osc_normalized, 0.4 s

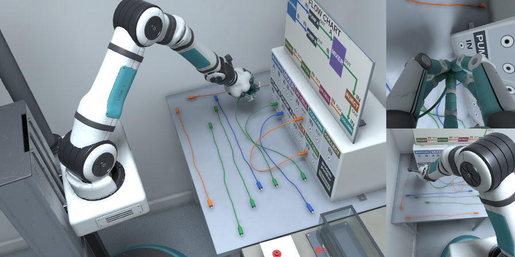R 657 307 124, 61 21 -76, 35 -94 3, 7, tips 0 -12 143, 12 -4 143, 7 9 143, -6 9 142, -10 -5 143. Camera 163 -771 1170, 16 68 -72, 94 -33 -10

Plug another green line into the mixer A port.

[0.053, -0.229, 0.132, 0.111, -0.237, -0.347, 1.00, 0.000, 0.000, 0.000, 0.000, 0.000, 0.000, 0.000, 0.000, 0.000, 0.000, 0.000, 0.000, 0.000, 0.000, 0.000]
